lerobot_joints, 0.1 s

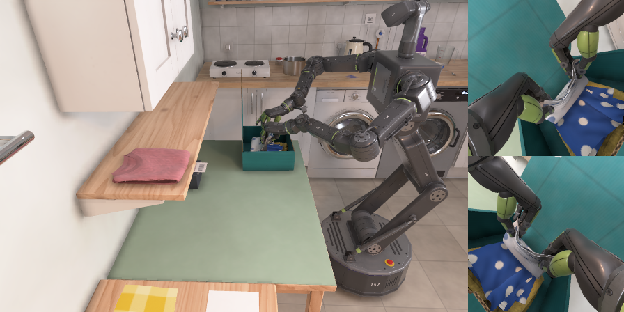R joints 80 32 -105 97 7 -39 89, 594 -26 938, 40 20 -89, 80 39 45, 0, tips 15 37 125, 21 50 125, 4 48 126, -12 46 121, -28 88 110. L joints 59 37 -75 97 18 -39 55, 600 66 932, 39 -19 -90, -81 40 -43, 0, tips 16 -33 124, 21 -48 125, 3 -47 125, -13 -47 122, -28 -49 109. Torso joints 460. Base. Camera 668 1381 1625, 6 -86 -51, -100 -5 -3
{"right_j1.pos": 80.3, "right_j2.pos": 31.7, "right_j3.pos": -105.3, "right_j4.pos": 96.8, "right_j5.pos": 7.2, "right_j6.pos": -39.1, "right_j7.pos": 88.6, "right_grip.pos": 0, "right_thumb_x.pos": 15.2, "right_thumb_y.pos": 36.8, "right_thumb_z.pos": 124.7, "right_index_x.pos": 21.1, "right_index_y.pos": 49.7, "right_index_z.pos": 125.5, "right_middle_x.pos": 3.6, "right_middle_y.pos": 48.2, "right_middle_z.pos": 126.0, "right_ring_x.pos": -12.4, "right_ring_y.pos": 46.4, "right_ring_z.pos": 121.2, "right_little_x.pos": -27.9, "right_little_y.pos": 87.8, "right_little_z.pos": 109.7, "left_j1.pos": 58.6, "left_j2.pos": 36.9, "left_j3.pos": -75.5, "left_j4.pos": 96.7, "left_j5.pos": 18.0, "left_j6.pos": -38.6, "left_j7.pos": 55.0, "left_grip.pos": 0, "left_thumb_x.pos": 15.6, "left_thumb_y.pos": -33.5, "left_thumb_z.pos": 124.4, "left_index_x.pos": 21.5, "left_index_y.pos": -48.1, "left_index_z.pos": 125.0, "left_middle_x.pos": 2.9, "left_middle_y.pos": -46.9, "left_middle_z.pos": 125.3, "left_ring_x.pos": -12.5, "left_ring_y.pos": -47.2, "left_ring_z.pos": 121.9, "left_little_x.pos": -27.6, "left_little_y.pos": -49.2, "left_little_z.pos": 109.2, "t1.pos": 459.6, "forward.pos": 0.0, "left.pos": 0.0, "turn_left.pos": 0.0}

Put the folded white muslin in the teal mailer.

{"right_j1.pos": 79.3, "right_j2.pos": 32.0, "right_j3.pos": -105.4, "right_j4.pos": 97.9, "right_j5.pos": 6.6, "right_j6.pos": -40.0, "right_j7.pos": 88.6, "right_grip.pos": 0, "right_thumb_x.pos": 19.9, "right_thumb_y.pos": 76.5, "right_thumb_z.pos": 103.3, "right_index_x.pos": 18.5, "right_index_y.pos": 26.2, "right_index_z.pos": 113.5, "right_middle_x.pos": 5.5, "right_middle_y.pos": 35.4, "right_middle_z.pos": 118.5, "right_ring_x.pos": -12.5, "right_ring_y.pos": 46.7, "right_ring_z.pos": 121.3, "right_little_x.pos": -27.1, "right_little_y.pos": 87.6, "right_little_z.pos": 109.7, "left_j1.pos": 57.1, "left_j2.pos": 37.2, "left_j3.pos": -75.3, "left_j4.pos": 97.7, "left_j5.pos": 16.8, "left_j6.pos": -39.0, "left_j7.pos": 55.6, "left_grip.pos": 0, "left_thumb_x.pos": 19.9, "left_thumb_y.pos": -71.9, "left_thumb_z.pos": 104.7, "left_index_x.pos": 17.9, "left_index_y.pos": -26.3, "left_index_z.pos": 114.3, "left_middle_x.pos": 4.8, "left_middle_y.pos": -36.4, "left_middle_z.pos": 119.2, "left_ring_x.pos": -12.6, "left_ring_y.pos": -47.9, "left_ring_z.pos": 121.7, "left_little_x.pos": -27.5, "left_little_y.pos": -49.2, "left_little_z.pos": 109.3, "t1.pos": 459.6, "forward.pos": -0.1, "left.pos": 0.1, "turn_left.pos": 0.0}
